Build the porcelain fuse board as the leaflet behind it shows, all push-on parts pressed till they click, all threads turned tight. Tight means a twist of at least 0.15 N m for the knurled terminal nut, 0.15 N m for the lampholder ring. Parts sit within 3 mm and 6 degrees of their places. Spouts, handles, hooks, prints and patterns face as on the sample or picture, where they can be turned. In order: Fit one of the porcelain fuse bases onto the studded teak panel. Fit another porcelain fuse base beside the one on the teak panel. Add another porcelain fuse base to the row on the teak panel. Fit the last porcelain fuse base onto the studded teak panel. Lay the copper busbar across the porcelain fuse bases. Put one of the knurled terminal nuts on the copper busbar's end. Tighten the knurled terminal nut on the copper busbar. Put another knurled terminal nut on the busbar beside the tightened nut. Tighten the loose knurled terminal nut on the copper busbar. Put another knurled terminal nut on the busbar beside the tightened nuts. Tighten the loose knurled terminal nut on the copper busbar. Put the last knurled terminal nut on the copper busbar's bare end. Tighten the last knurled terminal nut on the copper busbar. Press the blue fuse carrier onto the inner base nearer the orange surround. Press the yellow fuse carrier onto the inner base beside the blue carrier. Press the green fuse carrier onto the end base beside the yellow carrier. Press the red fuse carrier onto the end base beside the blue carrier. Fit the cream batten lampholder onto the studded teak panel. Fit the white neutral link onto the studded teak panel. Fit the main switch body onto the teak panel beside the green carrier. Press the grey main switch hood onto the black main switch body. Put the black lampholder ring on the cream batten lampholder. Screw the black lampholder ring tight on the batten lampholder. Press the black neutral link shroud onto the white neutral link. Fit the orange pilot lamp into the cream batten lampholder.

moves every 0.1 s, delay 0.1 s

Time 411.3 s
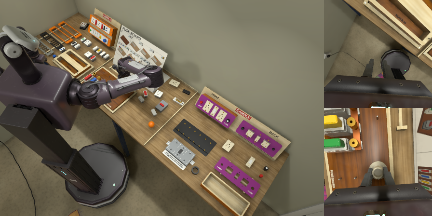C558 R433807487481596518566499575029e490706425 L300787509499600500598501479024e250694460

hold
R501498500499500500510
R501499499499500500507
hold
hold
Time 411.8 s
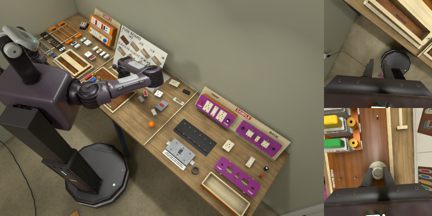C558 R433807487480597517566500575029e490706425 L300787509500600500598501479024e250694460

hold
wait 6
R500500498
hold
hold
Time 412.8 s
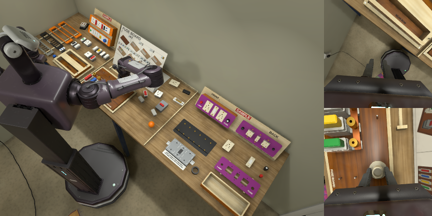C558 R433807487481597517566500575036e490706425 L300787509499600500598501479024e250694460

hold
R500486499
R503472499
R518471495500500499500
R535478490499499497500
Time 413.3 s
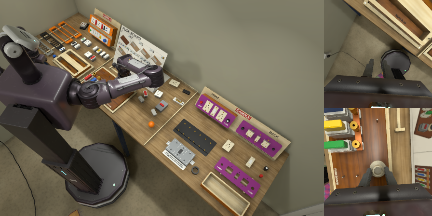C558 R434800487481597517566500575036e492703420 L300787509500600500598501479024e250694460

R549488486497499497500
R558496485497499497500
R560500485497499497500
R560500485497499496500e503497478
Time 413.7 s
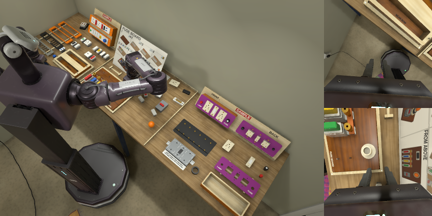C558 R456795481485598514565500576036e496702406 L300787509500600500598501479024e250694460

R560500484497499496500e501497482
R560500484497499496500
R560500484497499496500
R560499485497499496500
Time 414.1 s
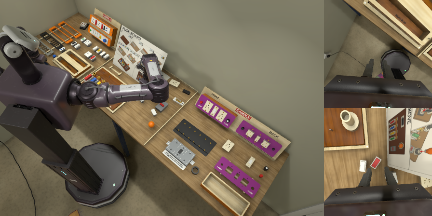C558 R483796474490599509564500577036e497701398 L300787509499600500598501479024e250694460

R559499485497499496500
R559500485497499496500
R559500485497499496500
R557501485497499495500
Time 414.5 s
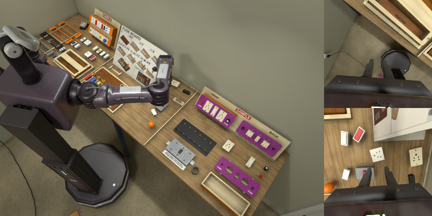C558 R509796468495600504563500578036e497702398 L300787509499600500598501479024e250694460

R549507487497499496500e499498516
R537515490498499497500e498499519
R521520495
R507521497
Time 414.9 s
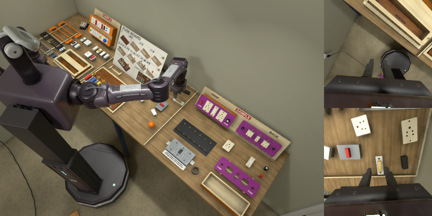C558 R529800463499600500562500579036e496702403 L300787509499600500598501479024e250695460

R501512499500500499500
R499503499
hold
hold
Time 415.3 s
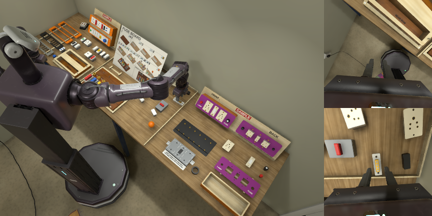C558 R530805463500600500562500579036e496703405 L300787509499600500598501479024e250695460

hold
hold
R498498500
hold
R499498500
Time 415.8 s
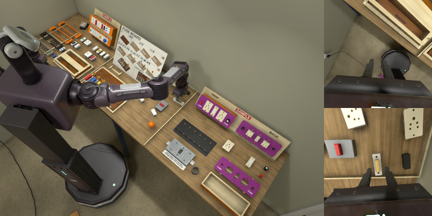C558 R530805463500600500562500579036e496703405 L300787509499600500598501479024e250695460

hold
hold
hold
R499484499500497500500
R499471499500491500500
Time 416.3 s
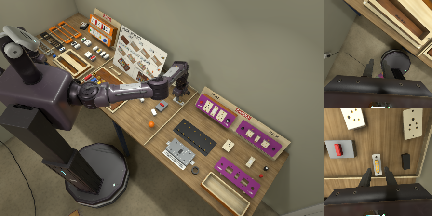C558 R530803463500600500560500580036e496702404 L300787509499600500598501479024e250695460

R498474499500477499500
R498486499500465499500
R499494499500459500500
R499498499500458500500
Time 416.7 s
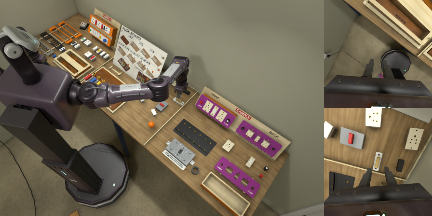C558 R530795463500600501526499596036e496700402 L300787509499600500598501479024e250695460

R499500499500458500500e498494506
R499500499500458500500
R498498500500458500500
R498499498500458500500e500503503
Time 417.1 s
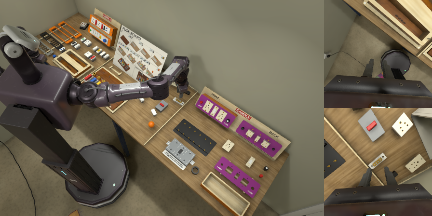C558 R530796463500600500456500590036e496699403 L300787509499600500598501479024e250694461

R499499499500458500500
R499499498500458500500
R499498500501458500500
R499499499500458500500
